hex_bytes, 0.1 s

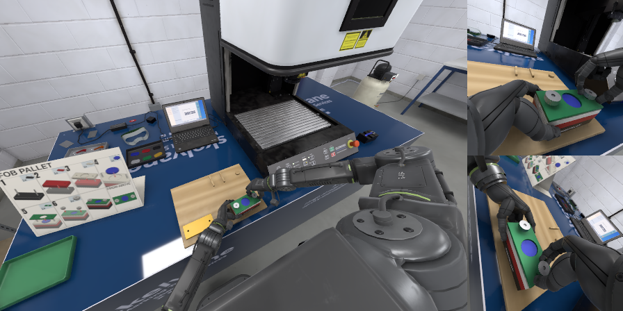R 94 643 346, 1 100 -1, -89 1 46, 25, tips 11 20 105, 20 57 105, 5 58 105, -8 34 49, -19 33 44. L 14 683 301, 75 55 37, 44 0 -90, 53, tips 13 -8 104, 20 -73 105, 5 -73 105, -9 -36 47, -19 -35 43. Base. Head -26 47. Camera 723, 0 73 68, 100 0 0

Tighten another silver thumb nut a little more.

7EE8037FF7FC801735BC38108378008007DB8007FF7E58008007FF85580B7F384880080080080080080086D80082A7FF8007E48008037F1802800800800800800800800800800800800
